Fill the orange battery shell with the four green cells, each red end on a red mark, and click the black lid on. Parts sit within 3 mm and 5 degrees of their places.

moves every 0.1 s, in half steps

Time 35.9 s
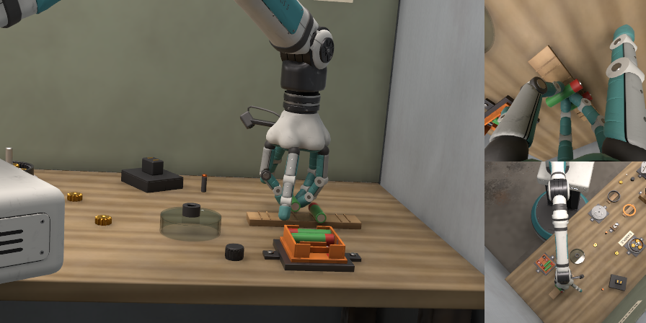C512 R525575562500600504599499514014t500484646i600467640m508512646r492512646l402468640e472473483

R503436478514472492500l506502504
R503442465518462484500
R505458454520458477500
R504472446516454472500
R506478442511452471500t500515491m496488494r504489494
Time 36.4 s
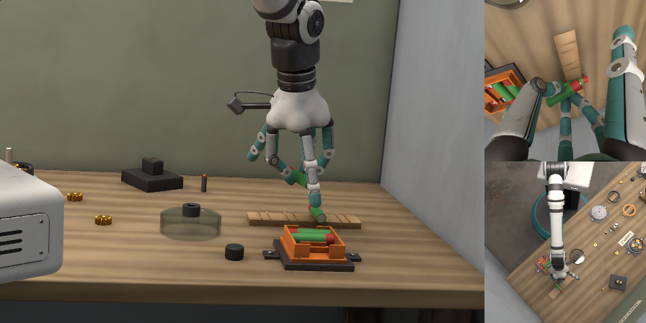C512 R527563552514596522584476549014t500484646i600467640m508512646r492512646l407469644e466452469

R506484440504450472500
R508490435498450474500
R507494434491448479500
R509498433486446485500
R510502434482446493500
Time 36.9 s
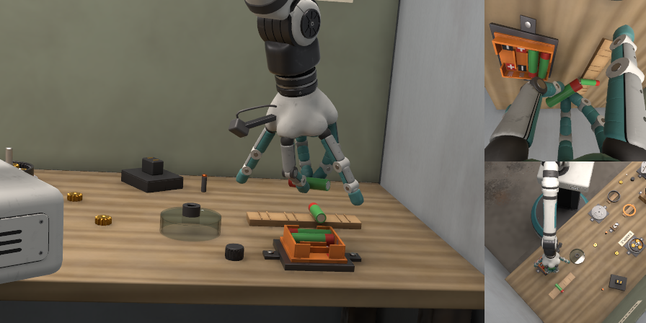C512 R529562535520594526545468583014t500484646i600467640m508512646r492512646l407469644e462442458

R511508436483446501500m497487493r503488494l499500499
R511510439488446507500
R512514443494446512500l500500499
R509520450500448513500l502501501
R507526459503454513500l503501502
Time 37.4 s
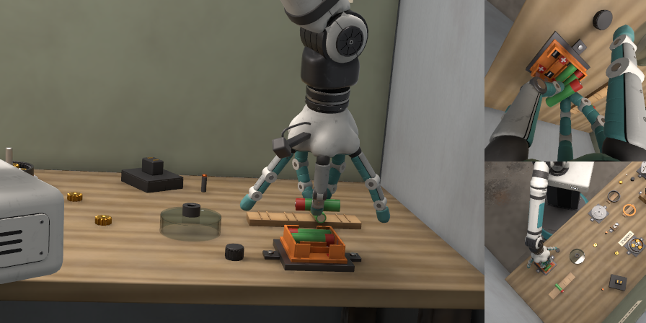C512 R531567520500597525501475597014t500483646i600467640m508511646r492512646l407470644e469442453

R505528474505466509500r503488494l504501502
R502524486505478504500
R499514493503490500500r502488494l501500500
hold
hold
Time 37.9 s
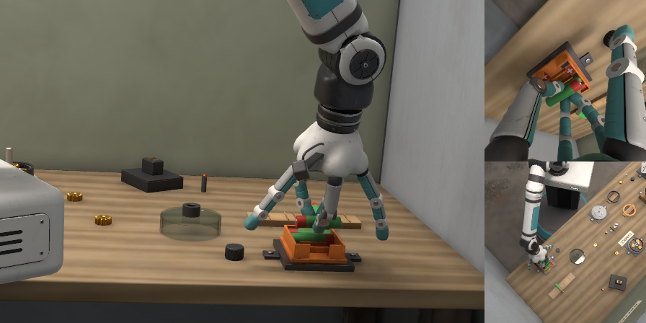C512 R531571518493596527489472595014t500483646i600467640m508511646r492512646l410471645e473445453

R499506498m498487494l501500500
R497514500
R497516500
R499514498501500502500
R500512497
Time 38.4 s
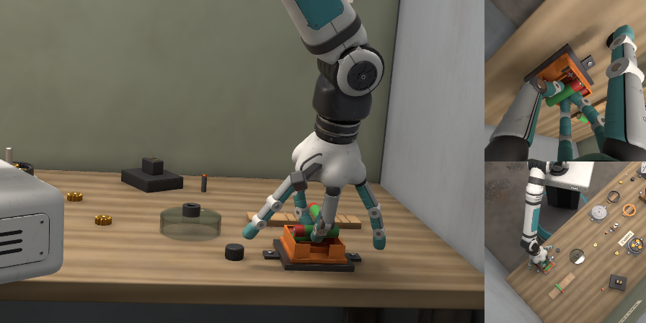C512 R531575518493596527489472595014t500483646i600467640m508511646r492512646l412471645e475447454

R500510497500500500500
R499508498
R498506497t500512493m498491496r502492496
Rt500504498m500497499r500497499
Rt500499500m501500500r499500500
Rm501500500r499500500
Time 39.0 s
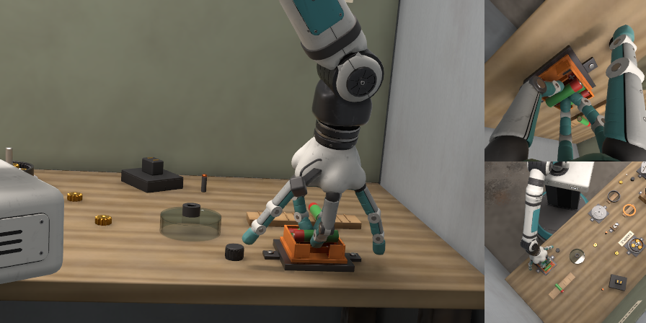C512 R531577518493596527489472595017t500482647i600467640m508513647r491513646l412471645e475448455

Rt500499500m501500500r499500500
Rm501500500r499501500
Rt500497499m502502499r498502499
Rt500495500i504499497m505506500r496505500l492498496
Rt500496500i506498495m506506500r496505500l484495491
Rt500499500i509497492m504505500l484495491
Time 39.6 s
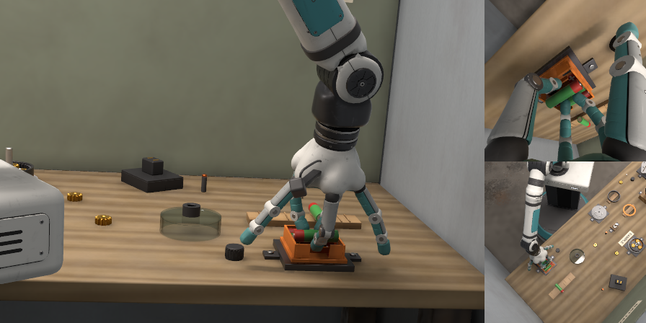C512 R531577518493596527489472595028t500477646i604466637m513518646r488517646l401468640e476448455

Rt500501500i508497494m501502500r497503501l485495490
Ri507498494l491497492
Rm499499500
Rl496499496
Ri502499498r499501501l494498494
Rt500501500l495499495
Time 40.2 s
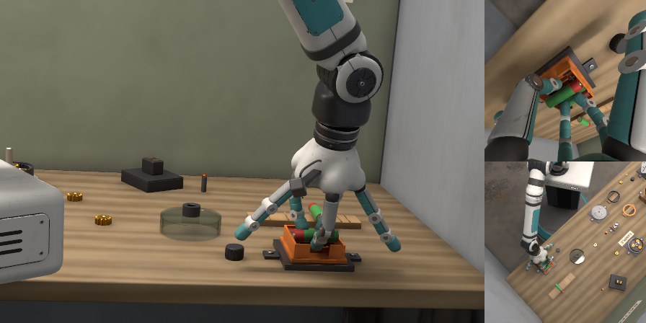C512 R531577518493596527489472595029t500478646i612464630m513518646r487518646l392465633e476448455

R500490497t500505500m498497500r502497501
R500480497
R500476497t500505500m498496500r503496500
R500480497t500499500m498496501r504495500
R502484496t500499500m497496500r503495500l496498496
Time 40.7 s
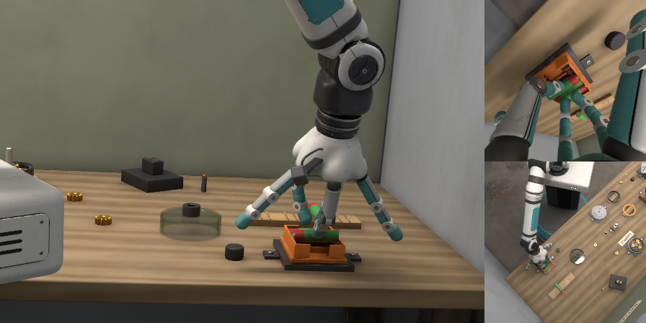C512 R531573518493596527489472595019t500482647i613463629m511514647r490514647l391465633e474446453

R501488494t500498500m497496500r504495500
R499490496m496495500r504495500
R500494497m497496500r504495499
R500496497m496495499r504494499
Rm496495500r505494501
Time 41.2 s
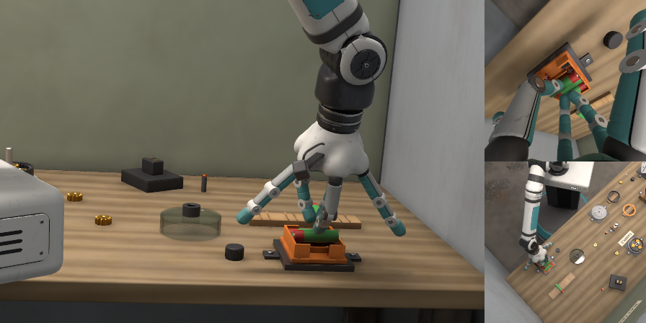C512 R531571517493596527489472595010t500481647i613463629m507508647r494507648l390464632e473445453

R500500497m495495502
R500504497t500503499m494494500r505495499
R499510498t500514494i496501503m490490490r511488491l499500499
R499514498t500503500i500501500m495497498r504498499l497499497
R498516497t500502502i501500499l497499497
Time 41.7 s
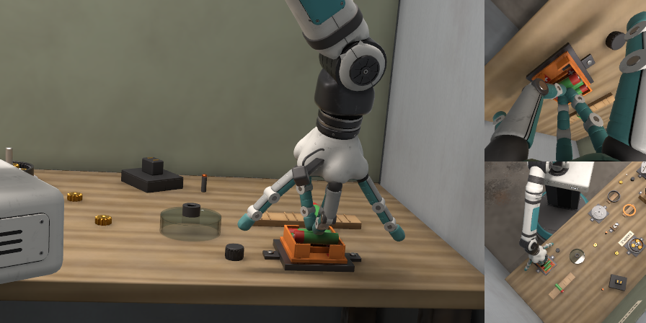C512 R531573517493596527489472595002t500488645i611464630m506504649r494502650l390464632e474446453

R499520496t500500503m496500501r503502500
R499524496t500503501m497499499
R501528494t500504497i499500501m493494495r507494496l498500498
R499526493i498501502l499500499
R498524494i497501503r506494496l500500499
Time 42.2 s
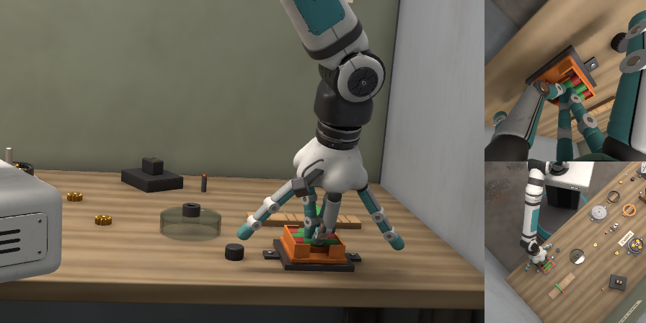C512 R531576517493596528489472595001t500488646i612464630m507503650r495504650l391465632e476448454

R497526492i497501503l500500499
Ri496501503
hold
hold
R498504491
R498484494497496500500t500503499m494496497r504496498l497499497
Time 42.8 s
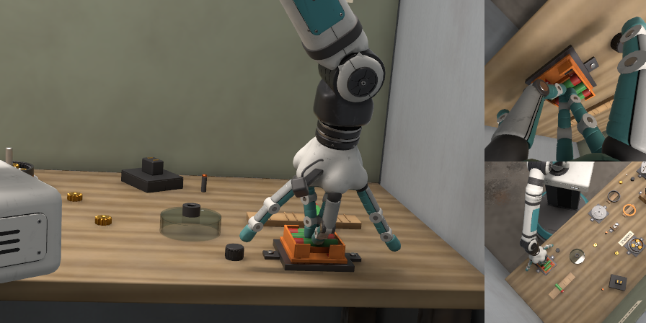C512 R531576517493596528489471595000t500489645i607465634m506502650r495502649l394466636e476448454

R500460503497486490500t500499501i501500499m498500499r502500499l498499498
R499442516497474480500t500496501i503499497m499504496r500506498l495498496
R498446530497464470500t500493501i504499497m504511500r499507497l493498494
R499460541496460462500t500490501i504498497m504512499r495513498l493498494
R499472551495458461500t500489501i503499498m505513499r493515501l496499497
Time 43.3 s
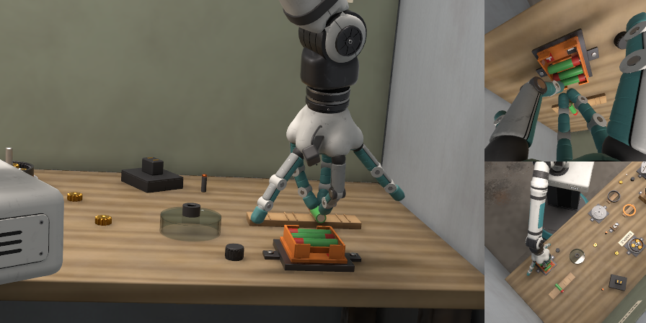C512 R532565523507597524460480589010t500482646i611464631m509508648r493506646l391465633e468442454

R502480554495456464500t500491500m505511498r493513500l497499497
R502486559496452468500t500495500i501500499m504507499l498499498
R504490560495450474500t500499500l498499498
R503494563494448479500t500501500
R505498565492446486500t500503500
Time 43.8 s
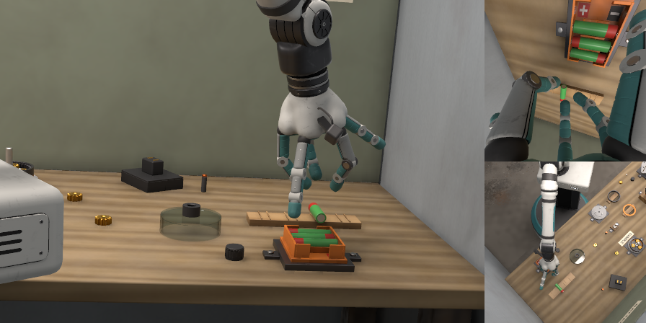C512 R533562540522594526421501561032t500474647i613464629m513518647r486518646l388463629e465444460

R505504565489444493500t500503500
R508508562487446500500
R508512559485446507500
R506516556483448511500
R504524548483452511500
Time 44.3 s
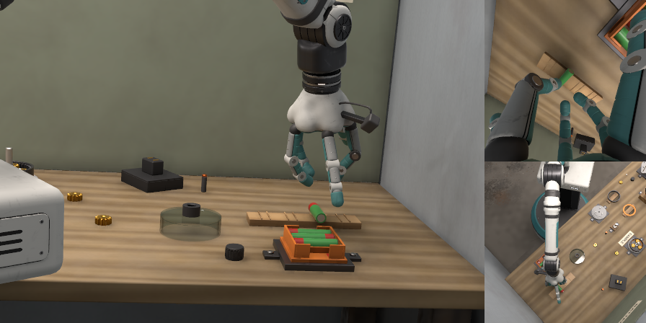C512 R535565558507597521401505514030t500477647i613464629m513518647r486519646l387463629e472460473

R504528538486458508500
R503528520492468506500
R501524507497480502500
R500512500
R500502497
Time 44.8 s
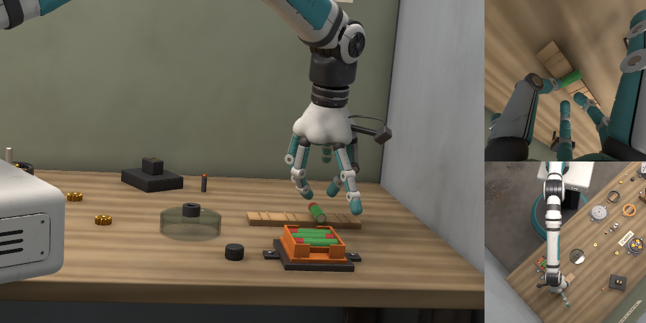C512 R535572564498599514401500488030t500477647i613464629m513518647r486519646l387463629e477474480

R500498497500500500500
R500498497
hold
R499500496
R499510496
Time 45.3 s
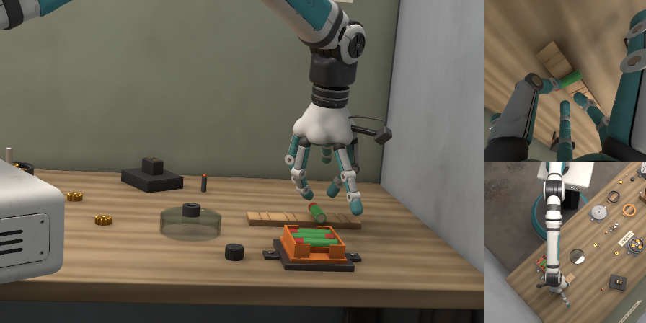C512 R535572564498599514401500488030t500477647i613464629m513518647r486519646l387463629e477474480

R500522497
R500528497
R500528497
R499522496
R499516496t500502500m499499500r501499500
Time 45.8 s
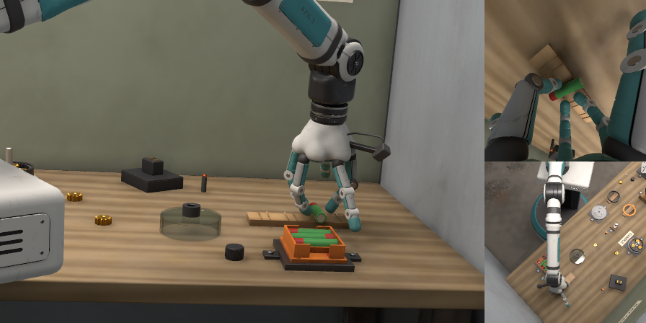C512 R536579564498599514401500488030t500477647i613464629m513518647r486519646l387463629e478477481

R500510497t500505500m497496500r503497500
Rt500505500
Rt500505500m497496500r503496500
Rt500505500m497496500r503496500
Rt500501500m500500501r503496500
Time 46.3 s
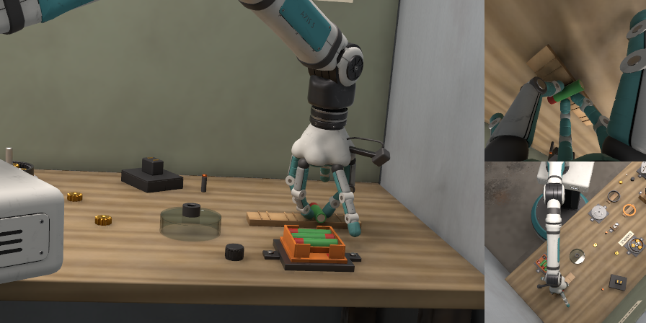C512 R536581563498599514401500488019t500483647i613464629m510514647r490515647l387463629e478478481

Rt500500499m501501500r503496500
Rt500505498m498497499r501498499
Rt500511495i497501503m495493496r503495496l502501502
Rt500516492i494502505m493489494r506491494l505502505
Rt500517490i494502505m493488492r507489492l506502505
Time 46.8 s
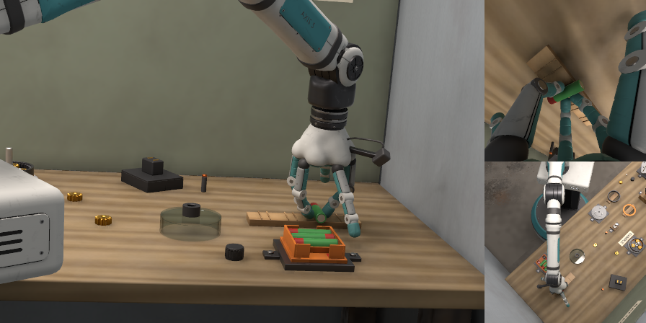C512 R536581563498599514401500488015t500484647i610464631m509513646r492513646l389464631e478478481

Rt500516491i494502505m493488493r506489493l506502505
Ri494502505l506502505
R498496497i494502504m494488493l506502505
R498478497i494502504l506502505
R499458496502502499500i494502504m495488493l504501503
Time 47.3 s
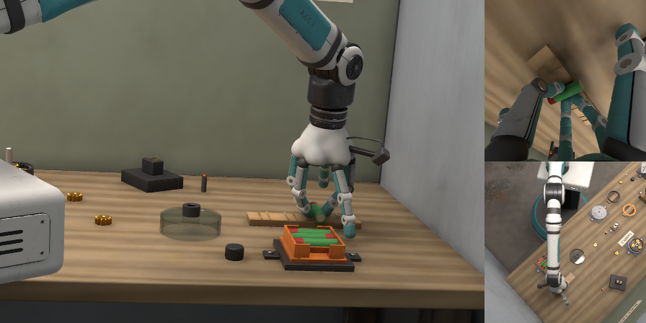C512 R535579563498599514401500488014t500485647i601467638m508513646r492512646l398467639e478477481

R500440487505514496500i493502504r504490494
R499434476508528494500i493502504
R495442461514540492500i493502504
R494458446519548488500
R494470436517552489500i496501502m496488493
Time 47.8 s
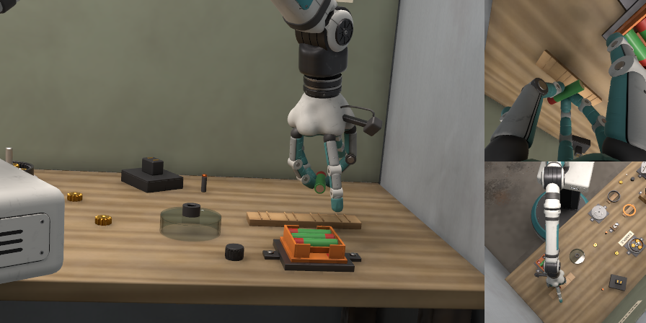C512 R535565556511597523402507517014t500485647i591470644m508513646r492512646l400467640e471457471

R493476432518554494500
R495486428514554499500
R495490425512554506500
R495496425511554511500
R494500424509554515500
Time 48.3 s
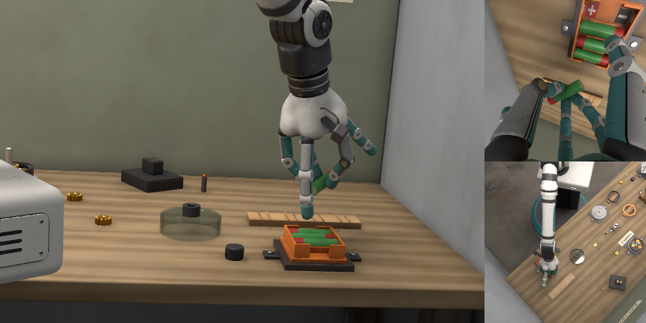C512 R534562537523594527423500564014t500484647i589471645m508512646r492512645l400467640e464443459

R495504425507552519500m496487493r503489494
R496506430507552522500
R497512431507550525500
R497516434510548525500
R497520444511544524500
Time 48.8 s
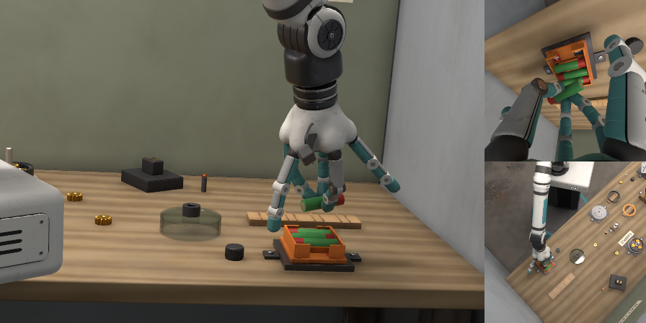C512 R532565518515596525464482591014t500484647i589471645m508512646r492512645l400467640e464439451

R499526456510538520500
R498528471508528514500
R499524486505518506500
R498514494m497487494r502489495
hold
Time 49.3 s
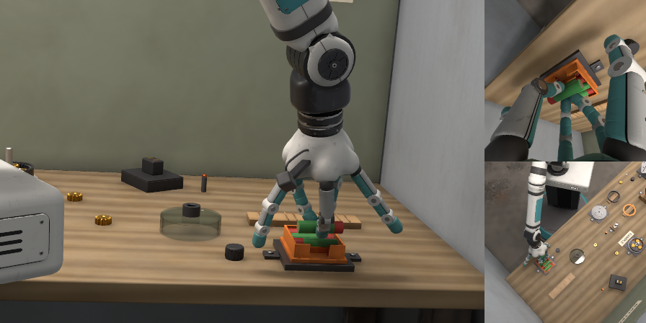C512 R531572512511595528488473596014t500484647i589471645m508512646r492512645l400467640e468440449

R499498498500500500500
hold
hold
R502504499501502502500
R500510500500504503500
R500514500
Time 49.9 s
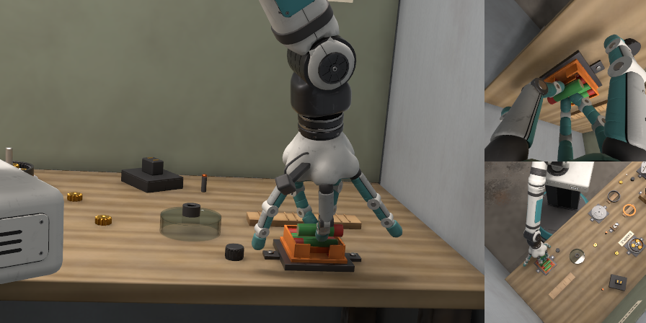C512 R532573512510595528490473596014t500484647i589471645m508512646r492512646l400467640e469441450

R499514498
R500512497
R500510497t500517490m498486493r501489495
R499508498
R499506498t500513493m497490495r502492496
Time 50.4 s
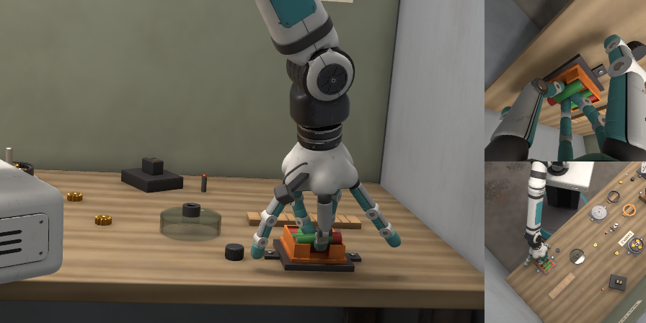C512 R531576513510595528491473596014t500484647i589471645m509512646r493512646l400467640e470442451

R500504497t500504498m499497499r500497499
Rt500499500m500501500r499500500
Rr499500500
Rt500499500m501500500r499500500
Rm501500500r499500500
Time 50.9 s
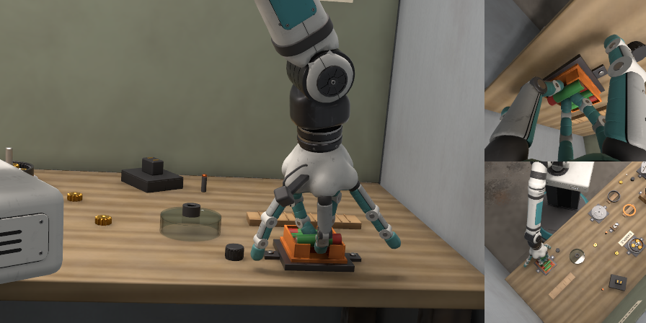C512 R532577513510595528491473596018t500482648i589471645m509513646r492514646l400467640e470443451

Rt500497499m503502500r497502500
Rt500495499i508498496m505505500r495505500l496499497
Ri513496492m506506500r494505500l492497493
Rt500498500i513496492m506506501
Ri513496491m505505502r499501501l494498495
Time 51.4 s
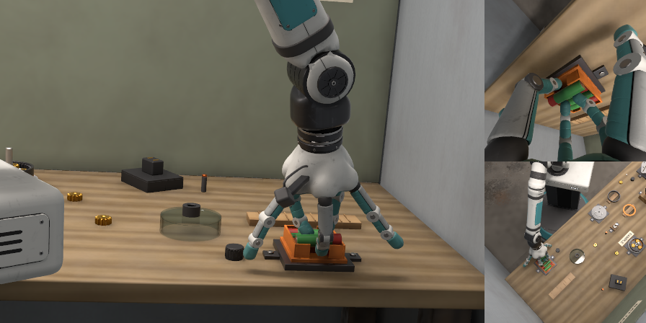C512 R532577512510595528491473596029t500477647i602467638m513517645r486519646l397466638e470443451

Ri509497493m504505502
Ri508497494m503504502l495499496
Ri506498495m503504503l490497491
Rl491497492
R499498498t500502500m502503502r501498500l494498494
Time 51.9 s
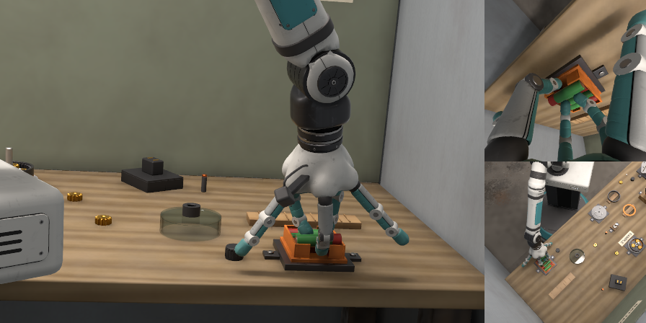C512 R532577512510595528491473596029t500477647i611464631m514518646r487518647l389464631e470443451

R499490498t500505500m499499501r503496500l497499497
R499482498t500505500m498498501r503495500
R498478497t500505500m497496500r503495500
R499480496t500505500m496496500r503495500
R502484496t500505500m496496500r503495500
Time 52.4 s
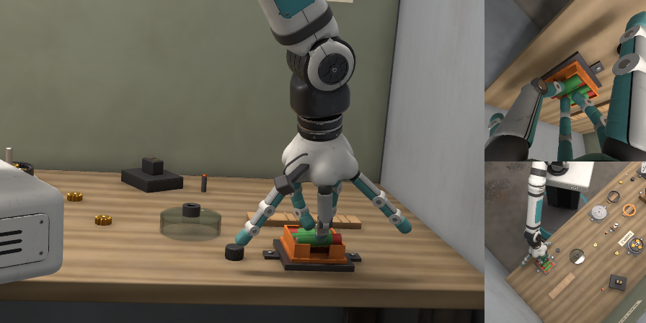C512 R531573512510595528491473596017t500485647i611464631m511515647r491512647l387463629e468441450

R502488496t500505500m497496500r504495500
R499490496t500505500m497495500r504495500
Rt500505500m497495500r504495500
Rt500505499m496495499r505494501
Rt500506500m496495499r504495501
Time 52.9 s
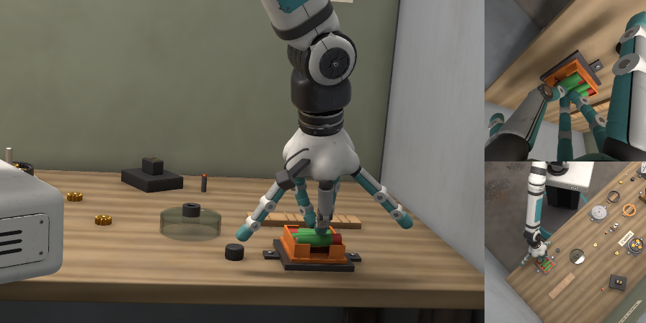C512 R531571512510595528491473596002t500493647i611464631m508509648r495506650l387463629e468440449

Rt500504500m495494501
R500502497m494494501
R500508497t500505497i501500499m495496496r506494496l502501502
R499514498i499500500r506495497l504501503
R499518498l504501504
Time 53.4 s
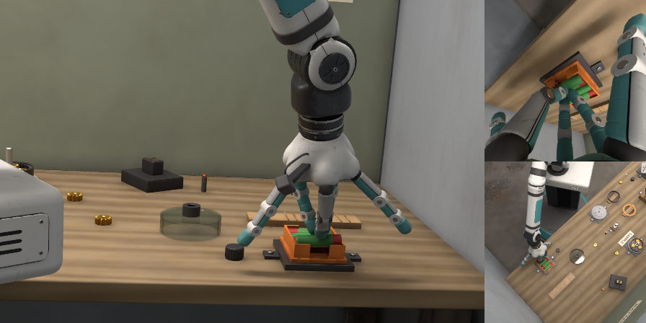C512 R532573512510595528490473596000t500495647i608465633m507507649r494506651l390464632e468441450

R499522498t500508496m494494495r508491495
R498528497i502499498l502501502
R496532495i503499497l500501500
R496534495t500507496l499500499
R496532498l501500500
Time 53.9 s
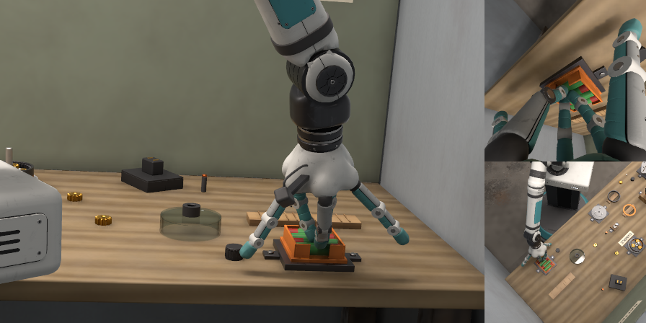C512 R532576511511595529490472596000t500494648i605465636m506509649r495505650l391465633e470442451

R496528498
hold
hold
R497508500
R494486502t500507496i504499497m495492495
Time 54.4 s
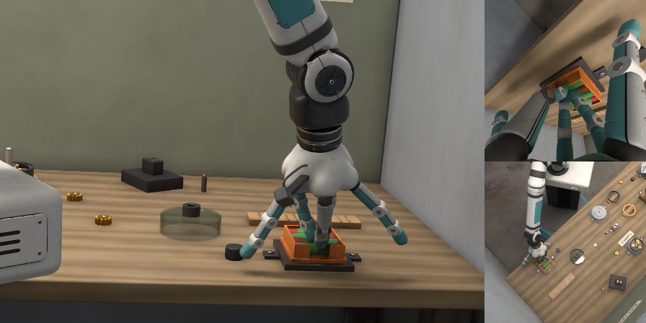C512 R532576511511595528490473596000t500494647i605466636m506508649r495504650l393465634e470442451

R485454514500508503500t500500498i507498494m499497496r503498498l499500499
R475428530501516502500t500484501i507498494m505509498r495510499l496499497
R454430555500522500500t500480500i504499496m510516501r490518499
R440446579500524500500t500482499i503499497m509515500r489519497l496499497
R431462594504524502500t500490499r490515498l497499498
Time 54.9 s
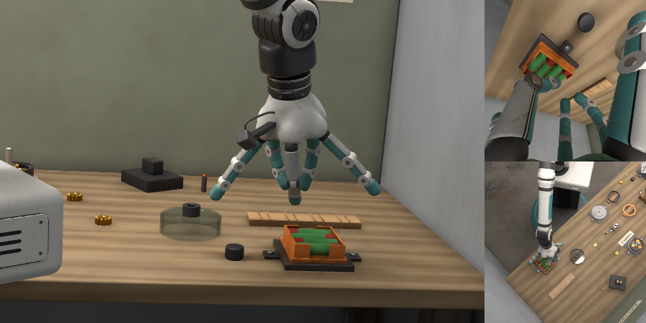C512 R521561526515595527507472596033t500474647i612464630m515520647r487518648l388464630e459437451

R429472595507526502500
R427480595508524504500
R427484595509524505500
R428490596509522508500
R428494596511522511500
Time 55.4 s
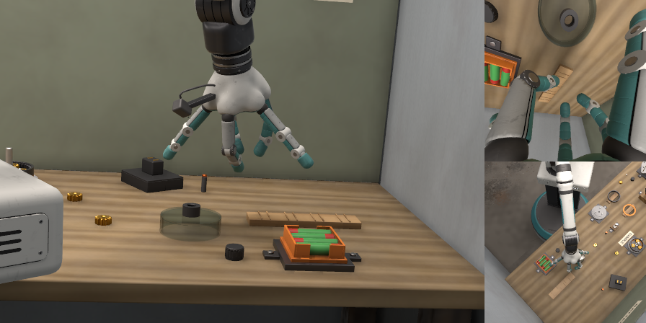C512 R503557551517594529527467590042t500471647i613463629m517523646r483523647l387463629e452439460

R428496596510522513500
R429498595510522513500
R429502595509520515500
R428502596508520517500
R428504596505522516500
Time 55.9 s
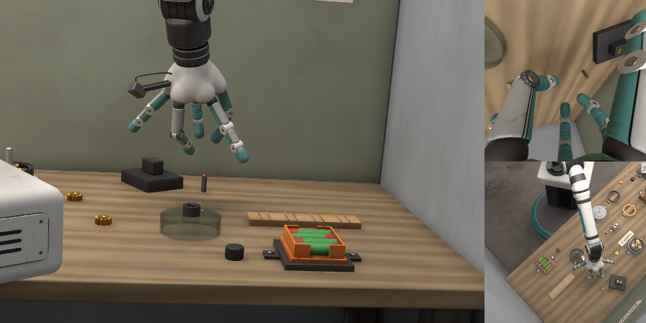C512 R484557579511594533549466580042t500471647i613463629m517523646r483523647l387463629e447447474

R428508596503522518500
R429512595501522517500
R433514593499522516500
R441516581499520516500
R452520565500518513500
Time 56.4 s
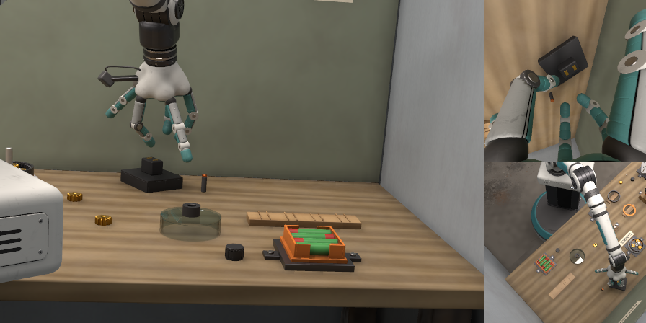C512 R464562607503595531571476566042t500471647i613463629m517523646r483523647l387463629e443466491

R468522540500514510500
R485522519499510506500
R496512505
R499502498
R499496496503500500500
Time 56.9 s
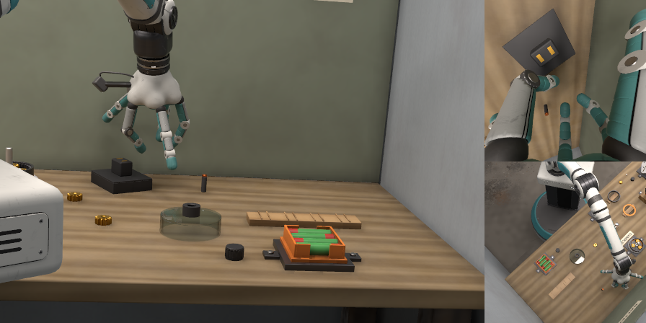C512 R461566611502595530576479562042t500471647i613463629m517523646r483523647l387463629e442475497

hold
R500498497
R498498497
R488492491506502498500
R475486484512504496500
